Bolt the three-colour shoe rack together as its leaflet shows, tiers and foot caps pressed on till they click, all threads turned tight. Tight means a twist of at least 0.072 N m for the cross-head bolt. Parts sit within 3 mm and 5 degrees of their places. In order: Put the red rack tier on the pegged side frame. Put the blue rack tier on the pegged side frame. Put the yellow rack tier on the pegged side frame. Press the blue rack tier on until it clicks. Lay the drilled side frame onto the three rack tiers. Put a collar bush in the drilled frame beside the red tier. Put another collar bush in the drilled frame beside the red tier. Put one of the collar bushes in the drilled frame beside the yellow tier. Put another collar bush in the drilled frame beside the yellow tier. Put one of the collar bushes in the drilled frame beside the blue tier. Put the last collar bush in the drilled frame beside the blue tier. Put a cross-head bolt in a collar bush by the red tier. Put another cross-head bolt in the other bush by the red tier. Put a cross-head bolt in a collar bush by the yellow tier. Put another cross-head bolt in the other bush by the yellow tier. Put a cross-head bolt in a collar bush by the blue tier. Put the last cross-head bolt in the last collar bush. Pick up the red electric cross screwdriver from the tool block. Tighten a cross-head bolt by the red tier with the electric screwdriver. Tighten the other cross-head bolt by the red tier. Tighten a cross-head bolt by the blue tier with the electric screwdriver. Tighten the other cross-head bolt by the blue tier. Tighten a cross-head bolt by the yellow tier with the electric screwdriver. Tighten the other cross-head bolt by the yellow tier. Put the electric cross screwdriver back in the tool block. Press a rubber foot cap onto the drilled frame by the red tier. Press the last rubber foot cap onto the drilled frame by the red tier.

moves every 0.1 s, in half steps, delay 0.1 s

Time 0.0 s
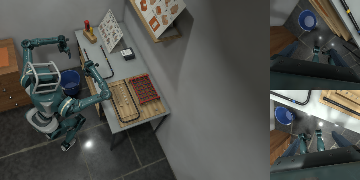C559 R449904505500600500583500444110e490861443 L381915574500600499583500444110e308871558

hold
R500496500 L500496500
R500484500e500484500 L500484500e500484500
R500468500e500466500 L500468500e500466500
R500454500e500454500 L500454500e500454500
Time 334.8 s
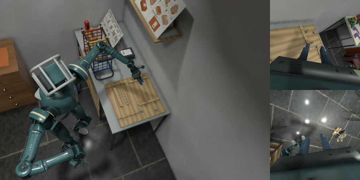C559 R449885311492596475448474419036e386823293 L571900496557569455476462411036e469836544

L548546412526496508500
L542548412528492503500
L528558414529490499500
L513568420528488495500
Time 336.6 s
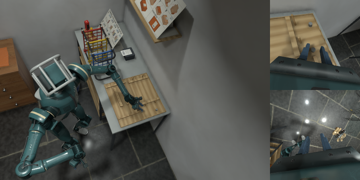C559 R449885311492596475448474419036e386823293 L577943456570571492489500401036e493870511

hold
hold
L500498500
hold
L500510500
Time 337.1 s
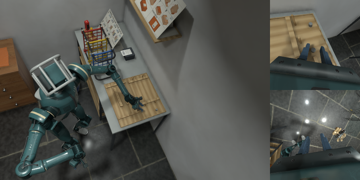C559 R449885311492596475448474419036e386823293 L577942456570571492489500401036e493870511

L499528498
L501544496
L503548497
L508546497e503518472
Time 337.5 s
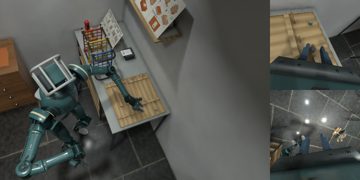C559 R449885311492596475448474419036e386823293 L578949455570571492489500401036e493874507

L508542499
L508536499
L506532500
L504522499
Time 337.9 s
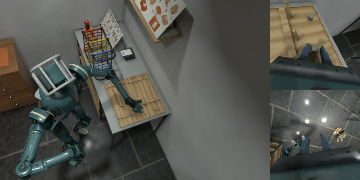C559 R449885311492596475448474419036e386823293 L579957455570571492489500401036e493877503

L502510499
hold
hold
L500500500500500500477
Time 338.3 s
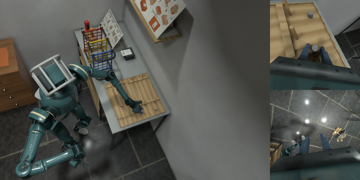C559 R449885311492596475448474419036e386823293 L579960455570571492489500401036e493879500

hold
hold
hold
L500496500
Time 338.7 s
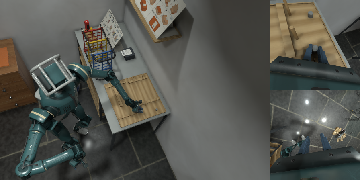C559 R449885311492596475448474419036e386823293 L579960455570571492489500401018e493879500

L500476500
L501452502
L501436502500500500496
L500430500
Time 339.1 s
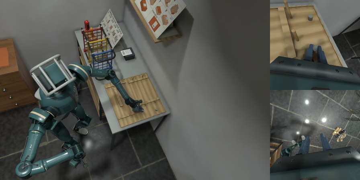C559 R449885311492596475448474419036e386823293 L580955455570571492489500401016e493876503

L498420501497498499500e508460535
L497412505494494500500
L505400509489488498500
L512390511484482495500
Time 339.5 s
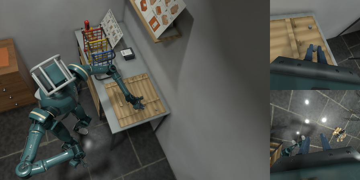C559 R449885311492596475448474419036e386823293 L579938456571570492491498400015e494868511

L515386514481480494500
L513384514481482494500e498458530
L510384518484484495500e496456531
L505386521484486495500e492458532
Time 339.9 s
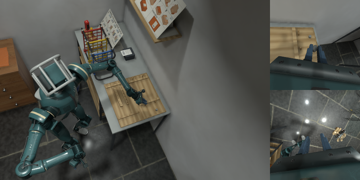C559 R449885311492596475448474419036e386823293 L582911459575566493505484401015e493858520

L501388527481488494500e483462537
L497390535476488491500e475458544
L489392542475490487500
L480396547473492484500
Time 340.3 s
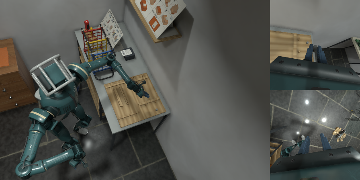C559 R449885311492596475448474419036e386823293 L583890464578562491512471405015e490851526

L472400554473494482500
L467404558475496481500
L465406560475496481500
L469410557478496484500
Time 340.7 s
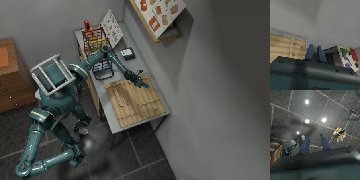C559 R449885311492596475448474419036e386823293 L577869475586549485512452413015e478841539

L474426547481498487500
L481448532487498492500
L491474518
L497490505
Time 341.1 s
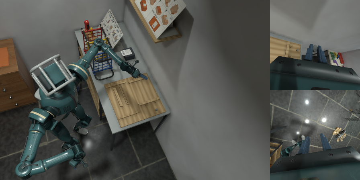C559 R449885311492596475448474419036e386823293 L571852486591538481509439421015e464830546

L501500502499500498500
L500500500
hold
hold
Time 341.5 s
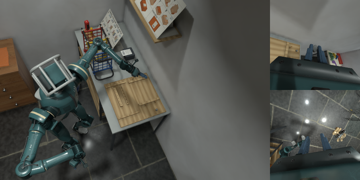C559 R449885311492596475448474419036e386823293 L571852486591537481508439422015e464830546

hold
B499502503
B495507513
B490514528
B486522542
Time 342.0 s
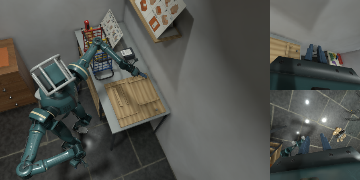C559 R451885312492597475449475418036e388823294 L570852489591537482509439421015e462830548

B482527553
B479531560
B478532563
L498500501 B479532562
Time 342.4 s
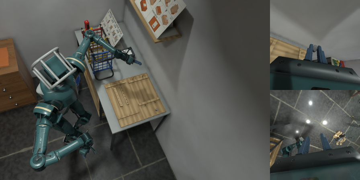C559 R466885337496596474463474411036e410823311 L554852532593537497522439424015e434830575

B480529557
B483525549
B487519538
B492512524
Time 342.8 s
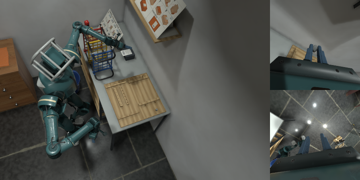C559 R476885363500596473478474406036e424823326 L533852569592537512534438429015e409830591

B497505511
B500504507
B501509515
B501517527
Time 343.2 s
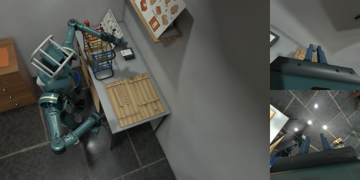C559 R479885369502597474482475405036e428823330 L527852577591537516537439430015e404830594

B501525538
B500530545
B500533551
B500535554
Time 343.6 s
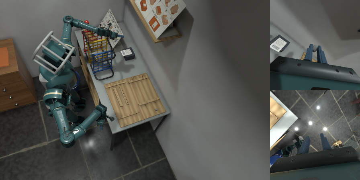C559 R487885387504596474491474404036e440823342 L516852599590537524543439434015e393830603

B500535554
B500534552
B500531548
B500526542
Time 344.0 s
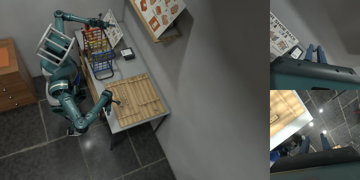C559 R498885421508596475508474404036e461823372 L489852635584537540554439443015e365830619

B500521534
B500515524
B500508512
hold
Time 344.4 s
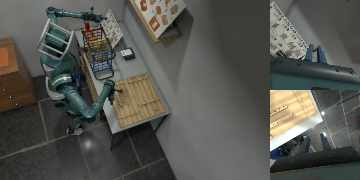C559 R501885440511596476516474405036e467823384 L473852651580537547559438448015e353830623

hold
hold
hold
hold
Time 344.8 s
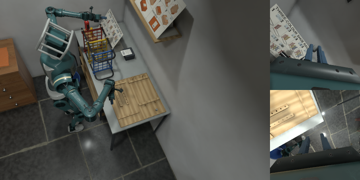C559 R501885439511596476516474405036e467823384 L473852651580537547559439448015e353830623

R500506500 L500506500
R500520500e500518500 L500520500e500518500
R500536500e500536500 L500536500e500536500
R500544500e500546500 L500546500e500546500
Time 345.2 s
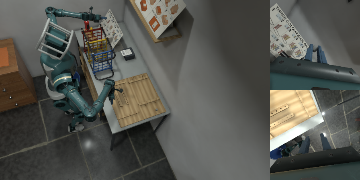C559 R501888439511596476516474405036e467827384 L473855651580537547559439448015e353834623

R500540500e500542500 L500540500e500544500
R500530500e500534500 L500530500e500536500
R500514500
hold
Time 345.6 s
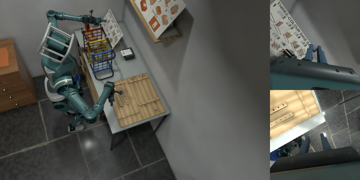C559 R501895440511596476517474405036e467834384 L473863651580537547559439448015e353841623

hold
hold
hold
R500496525499498498464 L500506506492500503500
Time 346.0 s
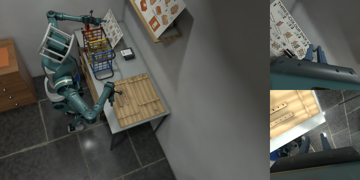C559 R501895439511596476516474405036e467833384 L473862651580537547559439448015e353840623

R502490554500496494500 L498510513483498506500
R502486586501492489500 L497512522475498506500
R499484602502490489500 L498512524471500508500
R495482609504490488500e554466583 L498508524471500508500
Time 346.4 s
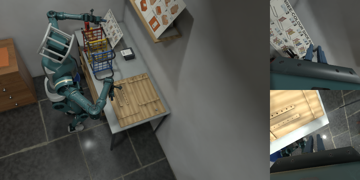C559 R502893452517596476519473405008e474830391 L473864654578546542562434457015e354841623

R493482610504492488500e548462591 L497508522470500506500
R491480611507492489500 L497508522470500506500
R491478611509490489500 L498506524472502505500
R490480609509490490500 L496508525473502507500
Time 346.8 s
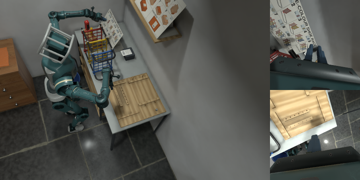C559 R500889475526595481523475406000e484823410 L472866659576558531565430471015e357843624

R490480609509492490500 L494512525471502508500
R487478610510492492500 L491514524470504506500
R484478609510490492500e509480588 L489516525470504504500
R484476609512490492500e502480586 L488518521469504502500
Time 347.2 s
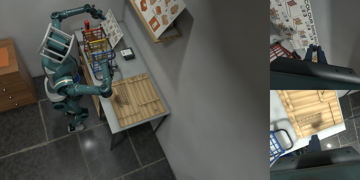C559 R497884501534593490528480406000e490818434 L471869665574566513568428487015e362846626

R483474607513492494500 L487518517468506500500
R481470606513492494500 L486516513470506500500
R479466606513492494500 L484516510472506499500
R478464604513492496500 L483518506474506498500
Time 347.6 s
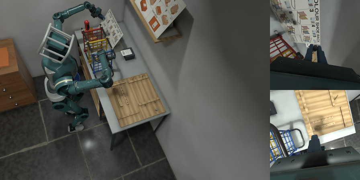C559 R494879521539592499532485406000e489816447 L468872667574567498567426499015e365847627

R478464604514492497500 L480520505474508498500
R478466603514492497500 L477522501472508499500
R479472600512492498500 L477524499470508500500
R485486587511492501500 L473526496468508498500
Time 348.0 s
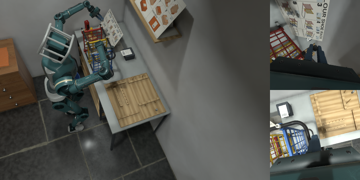C559 R489871545540591510537494407000e484815467 L463877668574563478566426511015e369850627

R493502574509492501500 L473526494467508496500
R503522560507496502500 L475524489466508494500
R509534552507498502500 L478520486470506493500
R507542540504498501500 L488514483479504494500
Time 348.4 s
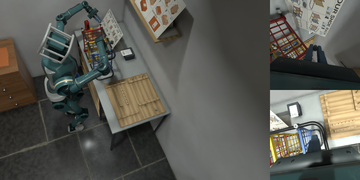C559 R489873558539591516540499408000e482817475 L458881666575554462565427524015e371852627

R501538529 L497508484487502498500
R499524515 L501502489494502500500
R500510506
hold
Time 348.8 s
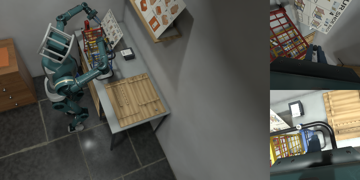C559 R490879563539591517541500409000e481822480 L457883664575549456564429529015e371854627

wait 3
R501498497
L499502498
hold
hold
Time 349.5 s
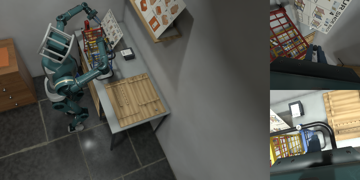C559 R490879563539591517541500409000e481822480 L457883664575550456564429529015e371854627

hold
R496518508 L501498496510488503500
R494536515 L499496492519476506500
R492542520500498500500 L497494486522470509500
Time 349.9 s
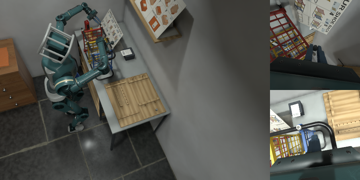C559 R490880564538591517541500409000e481823481 L457883664576551460564428529015e368852627

R492534520 L499494485523472511500
R490522520 L502496487523474511500
R490510520 L501498489522476509500
L500500494515484506500
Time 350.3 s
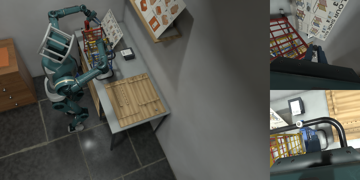C559 R488888568538591517542500409000e479827485 L457882661577562485563429530017e355840624

L504502499
L506504500499502498492
R501500502 L506506500495506497500
L506506498488512496500
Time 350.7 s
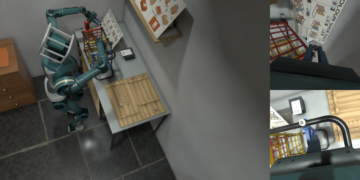C559 R487888569538591518542500409000e478827487 L458882660577564494562428530020e353838623

L508506497481520494500
L507506496478526491500
L507506496478526491500
L506504494480526490500
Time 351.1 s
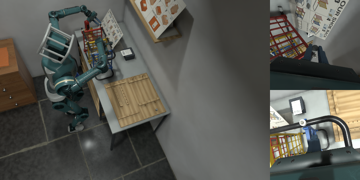C559 R487888569538591518542500409000e478827487 L459882660578558477563428530021e358843625

L508504491480524490500
L506504494487516494500
L503502497495506497500
hold
